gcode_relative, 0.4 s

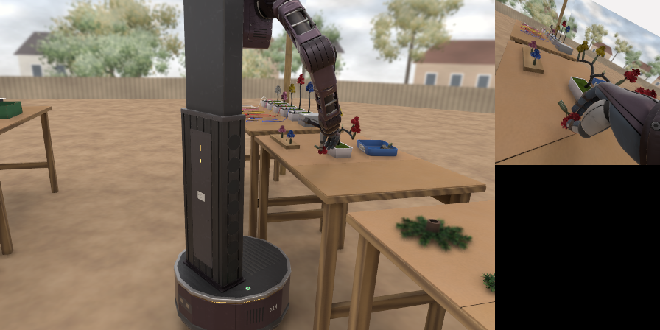R 239 -258 791, 13 34 -93, 93 28 24, 14, tips 13 27 104, 17 54 105, 4 54 105, -11 49 102, -23 50 92. Base. Camera -895 -1064 1119, 65 71 -29, 74 -67 2

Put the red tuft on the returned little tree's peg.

G91 G1 X17.5 Y3.1 Z18.4 A-13.0 B-6.6 C7.0 S0.0
